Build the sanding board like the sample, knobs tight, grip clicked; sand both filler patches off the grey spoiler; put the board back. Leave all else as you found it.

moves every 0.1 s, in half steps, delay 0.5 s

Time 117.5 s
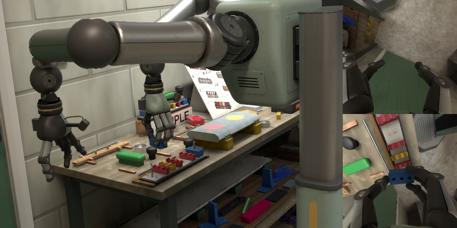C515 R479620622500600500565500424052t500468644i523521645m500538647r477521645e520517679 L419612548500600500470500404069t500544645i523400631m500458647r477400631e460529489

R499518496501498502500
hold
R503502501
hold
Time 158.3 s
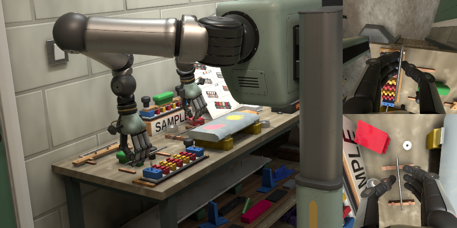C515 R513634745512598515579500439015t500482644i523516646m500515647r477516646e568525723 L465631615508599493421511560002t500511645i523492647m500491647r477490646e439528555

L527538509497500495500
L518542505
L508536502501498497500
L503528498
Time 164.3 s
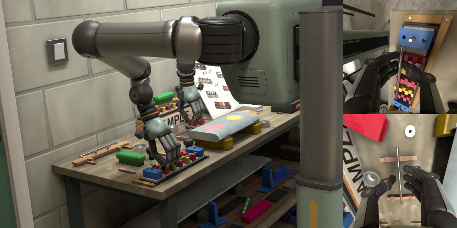C515 R509638740504600505580500441015t500482644i523516646m500515647r477516646e570528724 L488640623530592476426539555007t500513645i523489646m500489647r477488646e444535579

R501510497 L440460475510500512500t500499500m500499500
R501508497 L419466467514500517500
R501508497 L405474461515502519500
R501508497i500499500m500497499r500499500 L402480459516502521500
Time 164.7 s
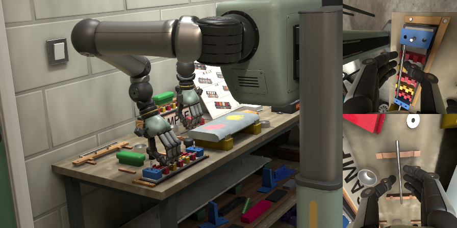C515 R507642739500600501581500441015t500482644i523516646m500515647r477516646e570531724 L487637623530592476426538555014t500517645i523486646m500486647r477485646e444533578

Rt500504500i500496500m500494499r500495500 L403484461516502521500
Rm500494500 L401484462517500522500e497482418
Ri500495500r500495500 L404486463516500521500e500486419
Rt500504500i500495500m500496500r500495500 L401486462517502522500e503496421
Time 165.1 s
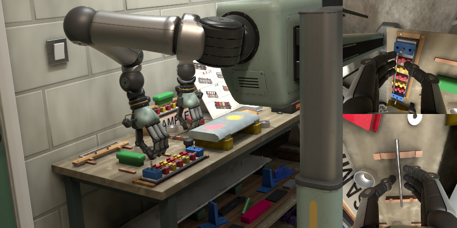C515 R507645739500600500581500441015t500482644i523516646m500515647r477516646e570533724 L475629619521596483423528558016t500518645i523485646m500484647r477484646e441524567

Rt500504501i500495500m500495500r500495500 L401486462517502522500e506504422
Rt500499501i500495500m500499500r500495500 L402486464519500521500e508516418
Ri500499500r500497500 L401486462516500521500e510528417
Rt500504498i500498499m500497498r500498499 L403488461516502521500e514528426
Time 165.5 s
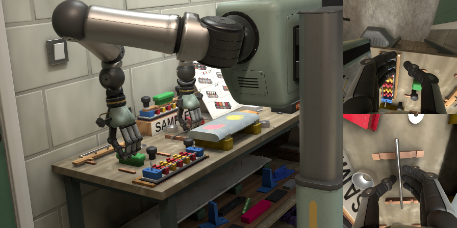C515 R507646739500600500581500441008t500485644i523513646m500511647r477512647e570534724 L450625610504600496421506561016t500517645i523484646m500484647r477484646e440519544

Rt500509496i500497498m500495498r500497498 L409486467516502521500
Rt500512495i500495498m500494498r500496498 L418486470515500519500
Ri500495498m500494498 L439490476512500514500
Rr500495498 L459492484507500510500
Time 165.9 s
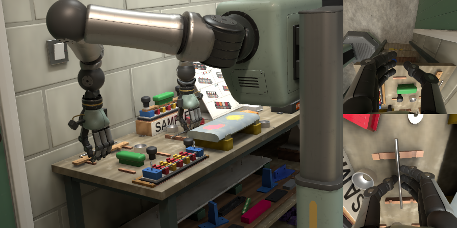C515 R507646738500600500581500441005t500486645i523509647m500509647r477509647e570534724 L430623603491599507422489561016t500517645i523484646m500484647r477484646e441520530

L481496493503500505500
hold
L503498501501500502500
hold
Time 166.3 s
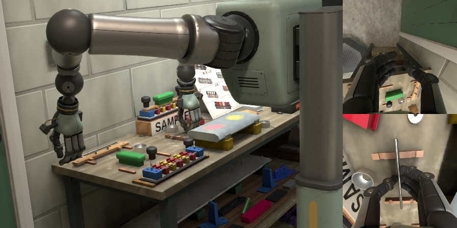C515 R507646738500600500581500441003t500487645i523509647m500508647r477508647e570534724 L410620596477596518425471560016t500517645i523484646m500484647r477484646e445525515

hold
hold
hold
L504498499
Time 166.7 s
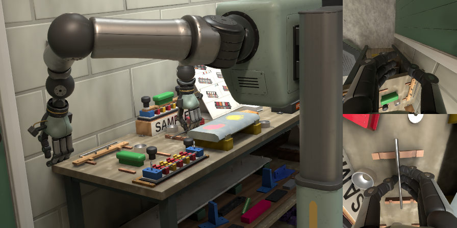C515 R507646738500600500581500441003t500488644i523509647m500508647r477508647e569534724 L404620594474594521427466559016t500517645i523484646m500484647r477484646e446527511

L506498501
R503500501
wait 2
R503482498
R502464492
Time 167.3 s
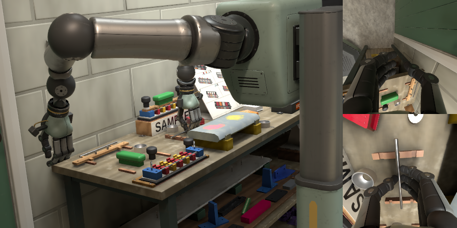C515 R507646738500600500581500441003t500488644i523509647m500508647r477508647e570534724 L404620594473594522427465559016t500517645i523484646m500484647r477484646e446527511

R496454469499500498500
R496458443498500497500
R491464417497500495500
R488472405496502493500e475482490
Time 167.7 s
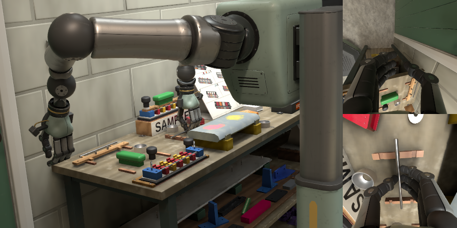C515 R507646738500600500581500441003t500488644i523509647m500508647r477508647e570534724 L404620594473594522427465559016t500517645i523484646m500484647r477484646e446527511

R487476396494502494500e468486488
R489478395494502494500e464488485
R490480397494502494500
R489480395494500494500
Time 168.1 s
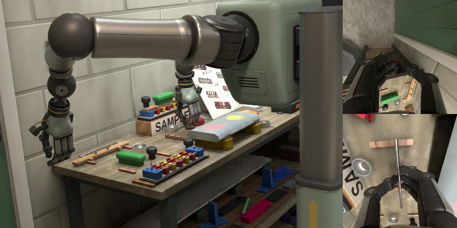C515 R506637730502600499581498441003t500488644i523509647m500508647r477508647e571530724 L404620594473594521427465559016t500517645i523484646m500484647r477484646e446527511

R490482397495500492500
R489480395493502493500
R488480398494502494500
R488480398494500494500
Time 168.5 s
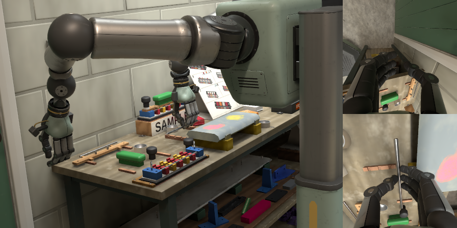C515 R503632708506600496580493440003t500488644i523509647m500508647r477508647e566526722 L404620594473594521427466559016t500517645i523484646m500484647r477484646e446527511

R489480395494500494500e444494465
R490482397494502494500e444478458
R491486398494502494500e444480455
R491492406494500494500
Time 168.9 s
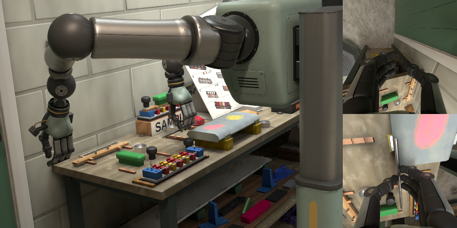C515 R501628685511599492579486440003t500488644i523509647m500508647r477508647e556526718 L404620594473594522427465559016t500517645i523484646m500484647r477484646e446527511

R491502417494500494500
R494514430
R497526447496502498500
R498534461496500498500
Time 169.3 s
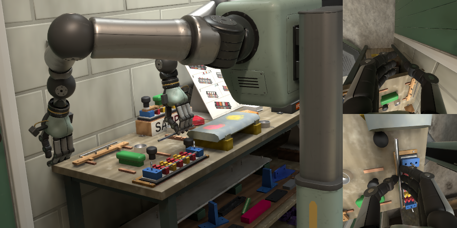C515 R498625662516598488577481440003t500488644i523509647m500508647r477508647e545523710 L404620594473594521427466559016t500517645i523484646m500484647r477484646e446527511

R501536476
R500532486
R501526494
R503520501
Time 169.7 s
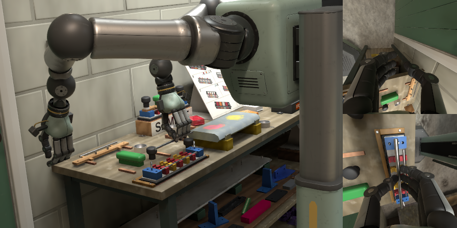C515 R496626645519597486576476440003t500488644i523509647m500508647r477508647e535525702 L404620594473594522427465559016t500517645i523484646m500484647r477484646e446527511

R504510502
R503502501
hold
hold
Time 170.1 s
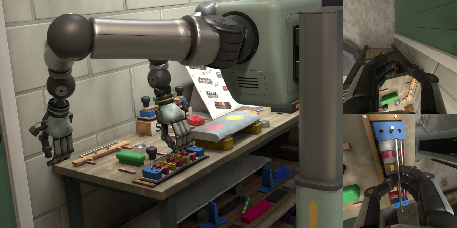C515 R496634640520597484576474441003t500488644i523509647m500508647r477508647e530531698 L404620594473594522427466559016t500517645i523484646m500484647r477484646e446527511

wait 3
R504500499
R503504498
R502508499499498498500
R501510497
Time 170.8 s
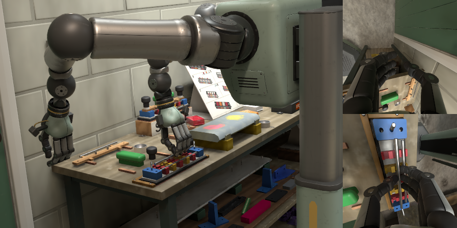C515 R496636640520597484576475441003t500488644i523509647m500508647r477508647e530533698 L404620594473594522427465559016t500517645i523484646m500484647r477484646e446527511

R502508499500498500500
R503508501
R503506501
R503498501
hold
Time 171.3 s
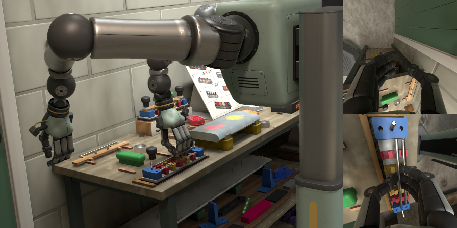C515 R496638640521596484577474441003t500488644i523509647m500508647r477508647e529534697 L404620594473594522427465559016t500517645i523484646m500484647r477484646e446527511

hold
hold
hold
hold
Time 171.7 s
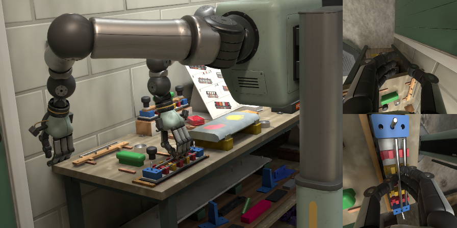C515 R495639640521596484577474442003t500488644i523508646m500508647r477508647e529535697 L404620594473594522427465559016t500517645i523484646m500484647r477484646e446527511

hold
R501498502t500507497i500496498m500495498r500496498
Rt500502499i500499499m500498499r500499499
Rt500499500i500501500m500501500r500501500
hold
Rt500499500i500501500m500501500r500501500
Ri500501500m500501500r500502500
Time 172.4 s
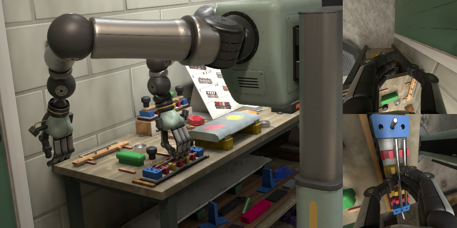C515 R495639640521597484577474442003t500488644i523509646m500508647r477508647e529535697 L404620594473594522427465559016t500517645i523484646m500484647r477484646e446527511

Rt500496500i500506500m500506500r500507500
Rm500506500
R503498501t500499500i500502500m500503500r500503500
R501484502t500497500i500503500m500504500r500503500
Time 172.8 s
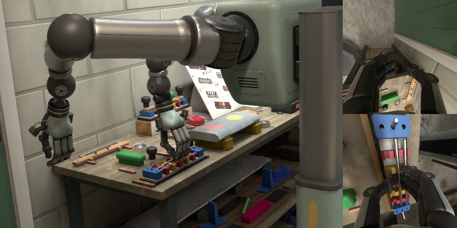C515 R495639640521597484577474442005t500486645i523510646m500509647r477509646e529535697 L404620594473594522427465559016t500517645i523484646m500484647r477484646e446527511

R499468506500502500500t500494500i500506500m500506499r500506500
R490462518497510502500t500491500i500509500m500509499r500509500
R480466532494520502500t500489500i500511500m500511500r500511500
R468476550492530503500t500488500i500512500m500512500r500512500
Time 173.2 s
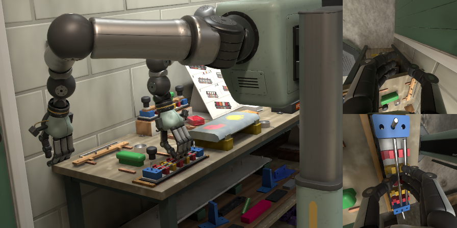C515 R495639640521597484577474442013t500484645i523514646m500514647r477514646e529535697 L404620594473594522427465559016t500517645i523484646m500484647r477484646e446527511

R463486560489536505500
R459494565490538507500t500495500m500505500r500505500
R461500564490538507500
R461502561490538507500
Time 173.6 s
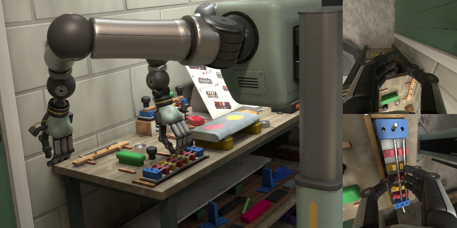C515 R494633641520596483575474440022t500479645i523519646m500519646r477519646e531532699 L404620594473594522427465559016t500517645i523484646m500484647r477484646e446527511

R460502562491538508500
R458504563492540510500
R460504562492540510500e528518520
R461502564492538510500e524516518
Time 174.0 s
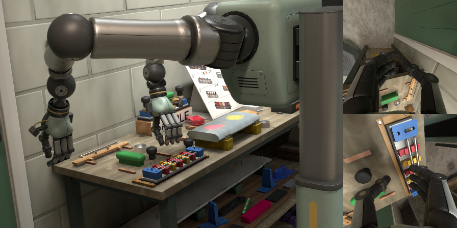C515 R485630653511595472559471425043t500469645i523530647m500530646r477530647e539533707 L404620594473594522427466559016t500517645i523484646m500484647r477484646e446527511

R461502561493538512500e525522517
R461502561493540512500e524526515
R460502562495540510500e520522508
R460502562496540512500
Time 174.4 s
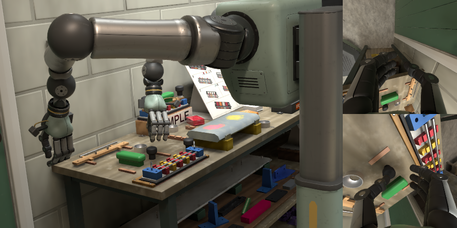C515 R475631666497593464537468413044t500468645i523531646m500530646r477530647e546538712 L404620594473594522427465559016t500517645i523484646m500484647r477484646e446527511

R460504562497540514500
R461502561497540514500
R460502560498540511500
R460502560498538511500
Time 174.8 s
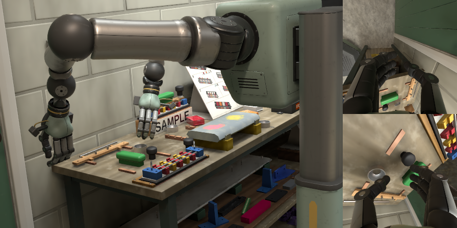C515 R466632679480591463512465407044t500468645i523531646m500530646r477530647e552542716 L404620594473594522427465559016t500517645i523484646m500484647r477484646e446527511

R459502558499538513500
R460504560502540513500
R461502557502540513500
R462502556500538512500e486516490
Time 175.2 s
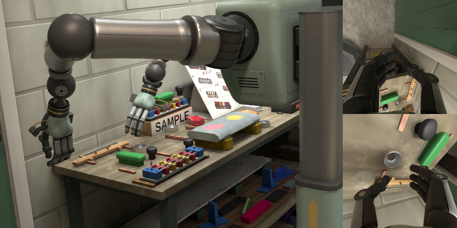C515 R455633693462587469488462408044t500468645i523531646m500530646r477530647e556547718 L404620594473594522427466559016t500517645i523484646m500484647r477484646e446527511

R465502549502534511500
R474502536503526508500
R485500524502518506500
R494496513502510503500
